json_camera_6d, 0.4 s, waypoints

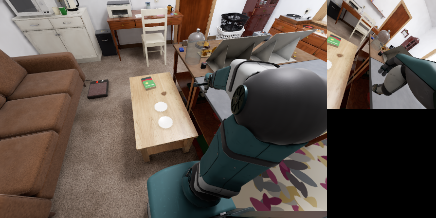R 246 -124 730, 5 45 89, 25 -87 42, 38, tips 15 20 125, 21 73 125, 4 74 125. Base. Head -13 51. Camera 652, 0 -64 -77
{"arm": {"position": [0.246, -0.124, 0.730], "rotation": [-0.968, -0.199, 0.153, 0.246, -0.872, 0.424], "gripper": 0.038, "thumb": [0.015, 0.020, 0.125], "index": [0.021, 0.073, 0.125], "middle": [0.004, 0.074, 0.125]}, "base": [0.000, 0.000, 0.000], "head": [-0.229, 0.883]}

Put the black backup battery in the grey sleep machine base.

{"arm": {"position": [0.246, -0.125, 0.730], "rotation": [-0.965, -0.204, 0.162, 0.255, -0.870, 0.422], "gripper": 0.038, "thumb": [0.015, 0.020, 0.124], "index": [0.021, 0.073, 0.125], "middle": [0.004, 0.074, 0.125]}, "base": [0.007, 0.001, 0.158], "head": [-0.230, 0.883]}
